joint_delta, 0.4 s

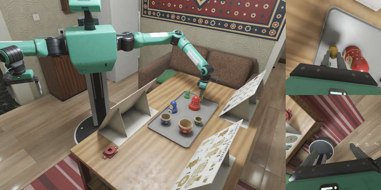R joints 117 71 -103 117 -76 97 -134, 475 -368 334, 0 0 -100, 0 -100 0, 110. L joints 72 93 -95 81 -85 68 -147, 402 746 74, -1 0 -100, 72 -70 -1, 23. Torso joints 609. Base. Camera 1390 -51 860, -79 26 -56, 30 95 2

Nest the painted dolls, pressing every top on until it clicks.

L489492493489506482496490 B500500500
